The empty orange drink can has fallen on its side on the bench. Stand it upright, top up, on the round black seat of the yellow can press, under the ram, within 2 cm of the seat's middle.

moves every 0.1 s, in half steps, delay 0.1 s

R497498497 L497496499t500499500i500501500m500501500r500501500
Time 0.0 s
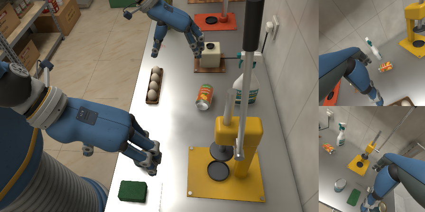C549 R460644333500600500599500489153t526483696i537667699m507668700r478668694e368492296 L503660456500600500401500512154t526517696i537333698m507332700r478331694e399511471

L504486494497502499500t500491502i500509501m500509500r500509500
L516472486492504496500t500489501i500513501m500512500r500512500
L537462472487508492500t500484501i500514500m500512500r500512500
L557462456481512490500t500488500i500512500m500512500r500512500
L571490449476514487500t500488500i500512500m500512500r500512500
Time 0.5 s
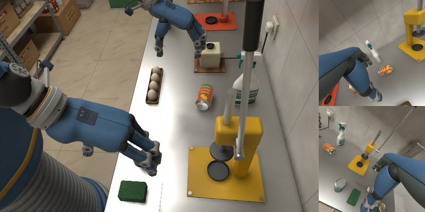C549 R460644333500600500599500489153t526483696i537667699m507668700r478668694e368492296 L509656452503600494401503516124t527500698i537351700m507348700r478347694e398514479

L576530445472516487500t500488500i500513500m500512500r500512500
L565562456471516485500t500488500i500510500m500512500r500512500
L549576470473512484500t500496500m500505500r500505500
L532576482475510483500t500497500m500505500r500505500
L521570486476508485500i500503500m500501500
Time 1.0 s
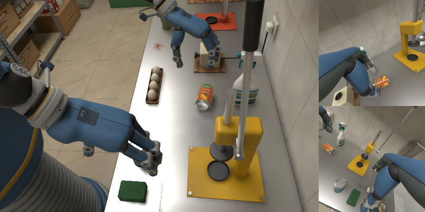C549 R461644333500600500599500489153t526483696i537667699m507668700r478668694e368492296 L523667442507597477404513526098t527487698i537365700m507362700r478362694e404542500

L514566491478508487500t500501500i500501500r500501500e497672586
L511562494480506486500t500497500i500502500m500501500r500501500e493664570
L509562495481506488500t500490500i500505500m500504500e492658556
R497500497 L507560495483504489500t500499500i500499500m500501500
L506556498483504489500
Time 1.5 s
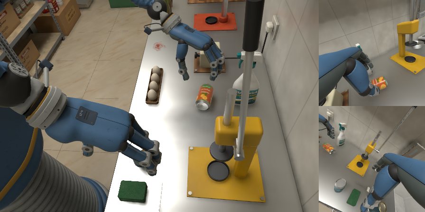C549 R460644333500600500599500489153t526483696i537667699m507668700r478668694e368492295 L526681439511593465407522530087t527481698i537369700m507366700r478364694e404570513

L502540499m500499500
L496522501491500493500
hold
hold
hold
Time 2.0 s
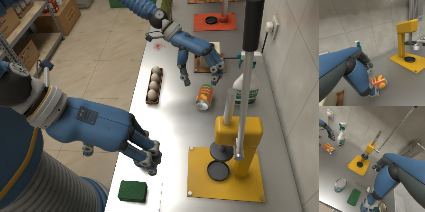C549 R460644333500600500599500489153t526483696i537667699m507668700r478668694e368492295 L527686439514590460409528530094t527485698i537366700m507365700r478364694e401584517

L497498497500500500500
hold
hold
L501506496
L504520492t500496500i500504500m500504500r500504500
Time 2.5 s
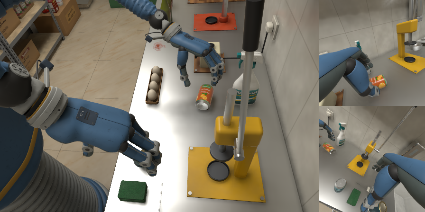C549 R460644333500600500599500489153t526483696i537667699m507668700r478668694e368492295 L527687439514590460409528530094t527485698i537366700m507365700r478364694e401584517

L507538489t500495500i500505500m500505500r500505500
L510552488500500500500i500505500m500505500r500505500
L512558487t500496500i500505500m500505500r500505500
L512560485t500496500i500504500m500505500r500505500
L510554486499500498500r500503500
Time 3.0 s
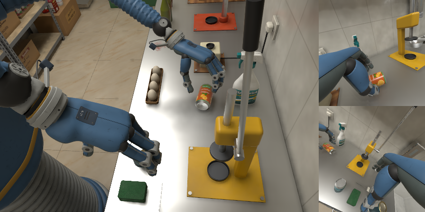C549 R460644333500600500599500489153t526483696i537667699m507668700r478668694e368492296 L530698437513591459409527531080t527479698i537373700m507372700r478372694e405594513

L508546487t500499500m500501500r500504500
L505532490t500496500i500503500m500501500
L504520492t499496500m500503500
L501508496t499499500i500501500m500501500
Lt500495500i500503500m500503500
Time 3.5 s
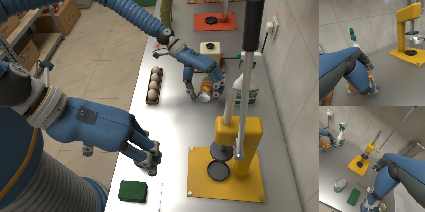C549 R460644333500600500599500489153t526483696i537667699m507668700r478668694e368492295 L531706435513590459409527531073t526475698i537376700m507376700r478376694e406601511

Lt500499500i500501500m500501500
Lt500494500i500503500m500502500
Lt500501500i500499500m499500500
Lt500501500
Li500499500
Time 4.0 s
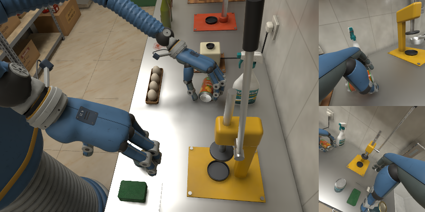C549 R460644333500600500599500489153t526483696i537667699m507668700r478668694e368492295 L531706435513590459409527531070t526473698i537377700m507377700r478376694e406602511

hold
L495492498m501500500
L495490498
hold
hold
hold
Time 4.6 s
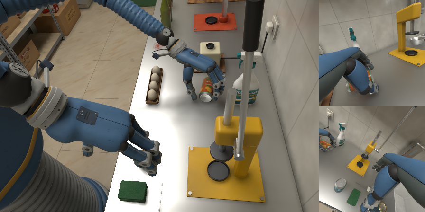C549 R460644333500600500599500489153t526483696i537667699m507668700r478668694e368492295 L531705435514590459409528531070t526473698i537377700m507377700r478376694e406601511

hold
L499496504t500508500i500492500m500492500r500493500
L503496514498500501500
L510496528496502501500
L517496541492502503500
L521496548492502503500
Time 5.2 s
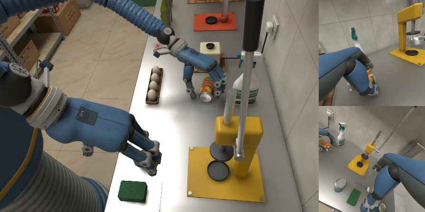C549 R460644333500600500599500489153t526483696i537667699m507668700r478668694e368492296 L533706439512590457409527531085t526481698i537369700m507369700r478369694e406604511

L519498548492502503500t500493500i500504500m500504500r500504500
L515498537i500505500m500505500r500505500
L509498526496500499500i500505500m500505500r500505500
Lt500501500i501500500m499500500r500504500
Lt500498500i500502500m500501500
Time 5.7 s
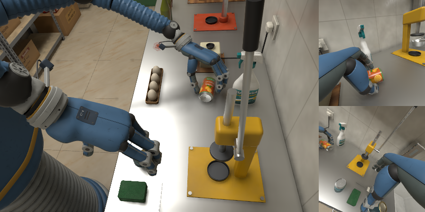C549 R460644333500600500599500489153t526483696i537667699m507668700r478668694e368492295 L536706446510588453409527531074t526474698i537374700m507374700r478375694e406609509

Lt500499500i500503500m500503500
L497494499t500497500i500502500m500502500
Lt500499500i500502500m500502500
hold
L497496499t500496500i500505500m500505500r500505500
Lt500495500i500505500m500505500
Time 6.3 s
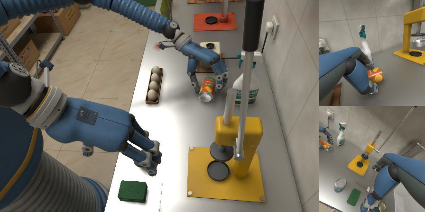C549 R460644333500600500599500489153t526483696i537667699m507668700r478668694e368492295 L536706447511588453409528531070t526473698i537377700m507377700r478376694e406609509

L497498499i500505500m500505500r500505500
Lt500501500i500505500m500505500r500505500
Lt500498500i500501500m500501500r500505500
Lt500493499i500502500
L497484497t501488498i500503499m500501499
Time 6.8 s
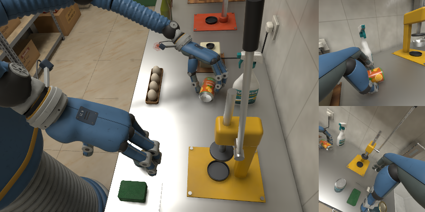C549 R460644333500600500599500489153t526483696i537667699m507668700r478668694e368492295 L536706447511588453409528531062t526471698i537383700m507382700r478384694e406609509

L495460493502500499500i500505499r500502499
L492438484504506492500t500489498i500507499m500505499
L484430472508514482500
L475438460512522474500r500501500
L472450451514526467500m500503499
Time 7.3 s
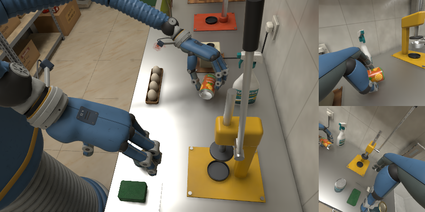C549 R460644333500600500599500489153t526483696i537667699m507668700r478668694e368492295 L535698444514588455412532536059t527468698i537383700m507383699r478385693e403603514

L469462443515530465500
L468474439515530465500
L466480436515532465500
L464486436515532465500
L464488436515530465500
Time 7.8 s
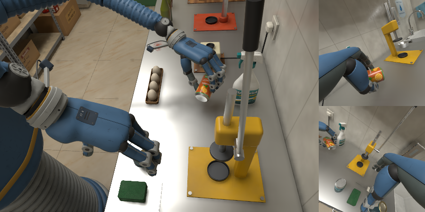C549 R460644333500600500599500489153t526483696i537667699m507668700r478668694e368492295 L530691433529588462432546557060t527468698i537383700m507382699r478385693e398607517

L464492434513530466500
L464492434513530466500
L464496434512532464500
L466496436514530463500
L466498436515530465500
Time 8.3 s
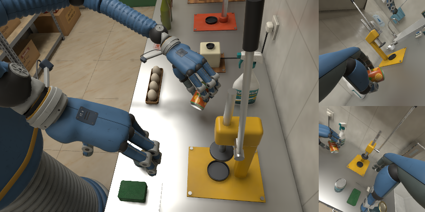C549 R460644333500600500599500489153t526483696i537667699m507668700r478668694e368492295 L524690419543583464460553575060t527468698i537383700m507382699r478385693e395616517

L466498436515530465500
L466500436515530465500
L466502436515530465500
L466502436513530466500
L468502435513530466500
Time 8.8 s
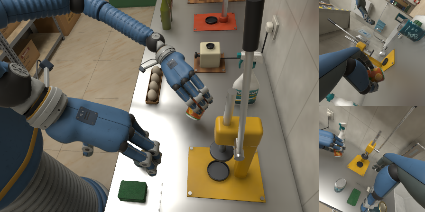C549 R460644333500600500599500489153t526483696i537667699m507668700r478668694e368492296 L518690406557574463492549587060t527468698i537383700m507382699r478385693e395623515

L471504436515530465500
L471504436515530465500
L473504435515530465500
L473506435515530465500
L475506437515528465500
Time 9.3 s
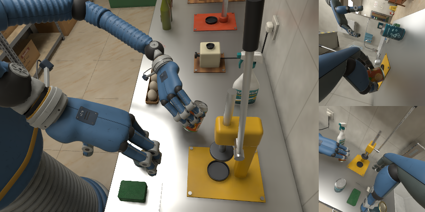C549 R460644333500600500599500489153t526483696i537667699m507668700r478668694e368492296 L513691394565563458520539590059t527468698i537383700m507382699r478385693e396628512

L476506434515528465500
L479508435515528465500
L481510435515530465500
L486510437517530464500t499490499
L492510435516528467500
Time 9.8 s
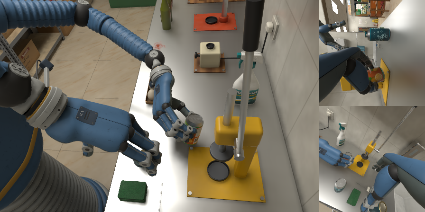C549 R460644333500600500599500489153t526483696i537667699m507668700r478668694e368492296 L510692380571550450547519586059t527468698i537383700m507382699r478385693e399632506

L502512434513524472500
L509512437510518480500
L518510445
L518506462
L512502479
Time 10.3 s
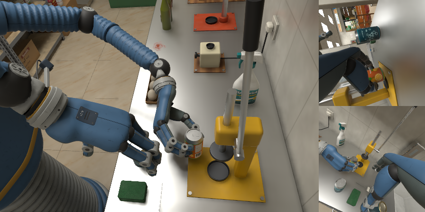C549 R460644333500600500599500489153t526483696i537667699m507668700r478668694e368492296 L511695366570541442563501577060t526468698i537383700m507382699r478385694e407636494

hold
hold
hold
L497496499501500497500
L499496498
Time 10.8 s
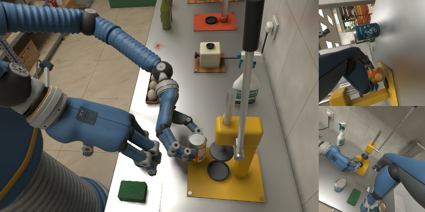C549 R460644333500600500599500489153t526483696i537667699m507668700r478668694e368492296 L512696364571541442563501578060t526468698i537383700m507382699r478385693e408636493

hold
L499496498
L507496491
L519498481502500499500
L537498468
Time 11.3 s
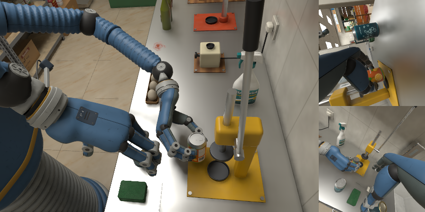C549 R460644333500600500599500489153t526483696i537667699m507668700r478668694e368492296 L513696364571541442563500578060t526468698i537383700m507382699r478385693e408636493

L548498455504500499500
L556498450504500499500
L556496448e545508412
L551494454
L540496462
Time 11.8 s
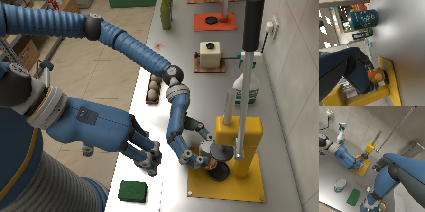C549 R460644333500600500599500489153t526483696i537667699m507668700r478668694e368492296 L525696355570541442564499577060t526468698i537383700m507382699r478385694e417636477

L529494473
L519496482
L511500490
L504506492
L501512496
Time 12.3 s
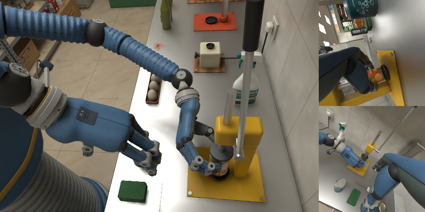C549 R460644333500600500599500489153t526483696i537667699m507668700r478668694e367492296 L530697350571541442564498577060t526468698i537383700m507382699r478385694e420636471

L499514498
L497514499
L497510497
L497506497
hold
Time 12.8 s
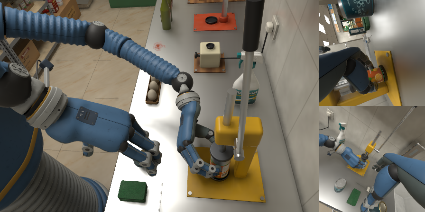C549 R460644333500600500599500489153t526483696i537667699m507668700r478668694e368492296 L531700350571541443564498577060t526468698i537383700m507382699r478385694e420638469

hold
L496498499502500499500
hold
hold
L497496499t500494500i500503500m500502500r500501500
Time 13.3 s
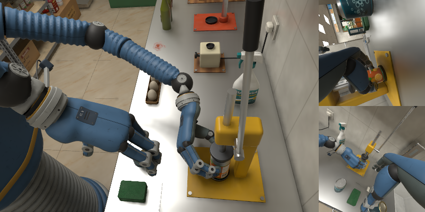C549 R460644333500600500599500489153t526483696i537667699m507668700r478668694e368492296 L531700350571541443563498577060t526468698i537383700m507382699r478385694e420638469

Lt501500500i501500500m501500500r500501500
Lt500501500i500498500m500498500r500498500
Lt500503500i500497500m500497500r500497500
Lt500503500i500496500m500496500r500495500
L496494501t500508500i500493500m500493500r500489500
L487492507t500514500i500486500m500485500r500482500
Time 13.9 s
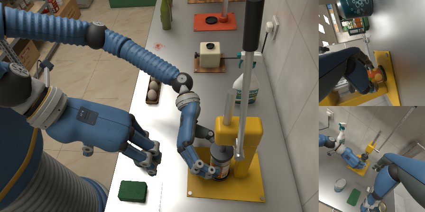C549 R460644333500600500599500489153t526483696i537667699m507668700r478668694e368492296 L531701350571541443564498577068t526472698i537379700m507378700r478381694e420638469

L478490516t500520500i500479500m500479500r500480500
L460484529t500516500r500483500
L446476545
L428464555r500496500
L419452563
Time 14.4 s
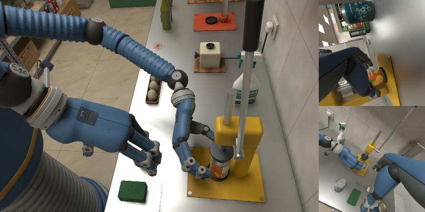C549 R460644333500600500599500489153t526483696i537667699m507668700r478668694e368492296 L526699354572541444563497578111t526493698i537357700m507357700r478356694e417637478

L415440564e453474595
L417430564
L425426557
L435428549
L450438537
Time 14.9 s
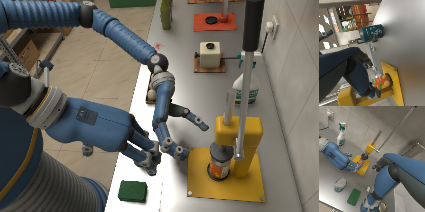C549 R460644333500600500599500489153t526483696i537667699m507668700r478668694e368492296 L508685369572541444562497578112t526494698i537357700m507356700r478355694e404627504

L465450525
L479468514
hold
hold
hold
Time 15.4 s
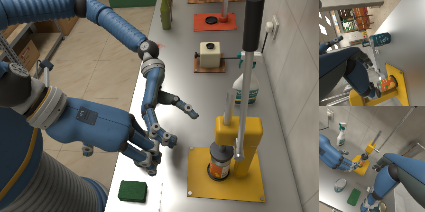C549 R460644333500600500599500489153t526483696i537667699m507668700r478668694e368492296 L502678373571541443563497577112t526494698i537357700m507356700r478355694e401623509

hold
hold
hold
hold
L497496499
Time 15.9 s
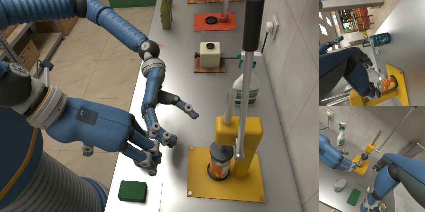C549 R460644333500600500599500489153t526483696i537667699m507668700r478668694e368492296 L502678374571541443563498577112t526494698i537357700m507356700r478355694e401623509

hold
hold
hold
hold
